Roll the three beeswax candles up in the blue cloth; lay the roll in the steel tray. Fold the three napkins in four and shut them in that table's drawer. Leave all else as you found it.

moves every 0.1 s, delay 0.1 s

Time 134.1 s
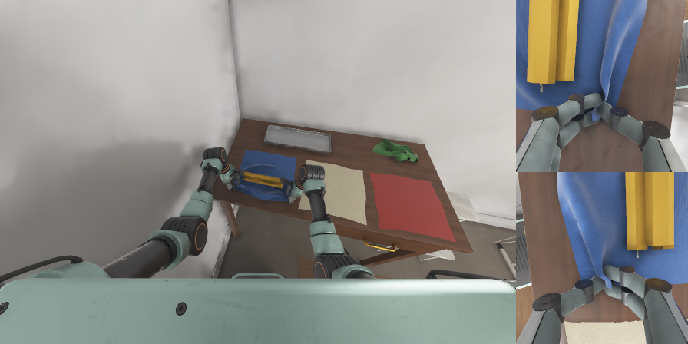C554 R536684347480597513523491597000t500496641i512508643m488510643e550626260 L471684362523597503480508402000t500503641i512492644m488491643e451616282 E500555

R499503494 L499504493t500494498i500506498m500507499
R499504494t500506497i500493498m500492498 L499504493
R500504495 Lt500493497i500507497m500508498
R500503496 L499504495
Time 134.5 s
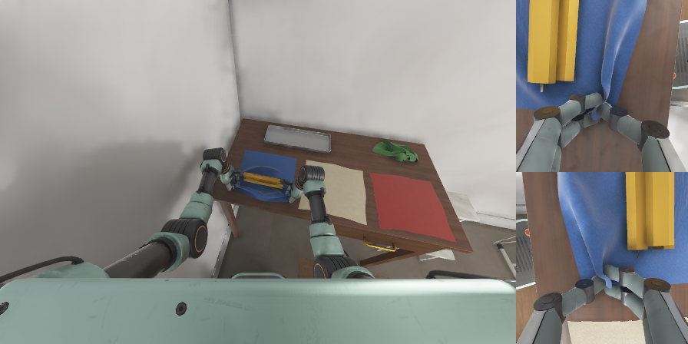C554 R536684346480597513523491597000t500496641i512508644m488510644e549626259 L471684361523597503480508402000t500503641i512492644m488491644e451617281 E500555

Rt500507497m500492498
hold
Ri500493497m500492498
L499503496
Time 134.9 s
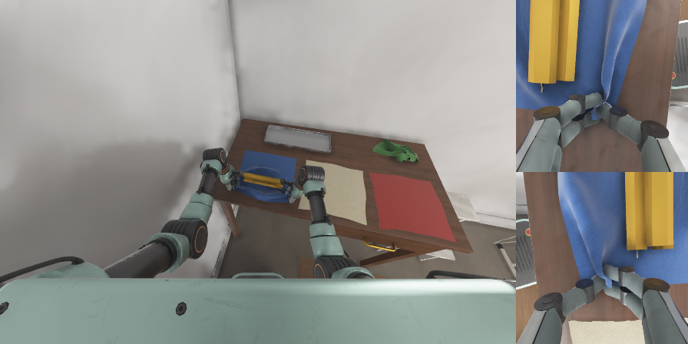C554 R536684346480597513523491597000t500496642i512508645m488509644e549626259 L471684361523597503480508402000t500503641i512492644m488491644e451617280 E500555

Rt500508497m500491498
hold
Ri500492497
Rt500508496m500491497
Ri500491497
R500502497 L499502496
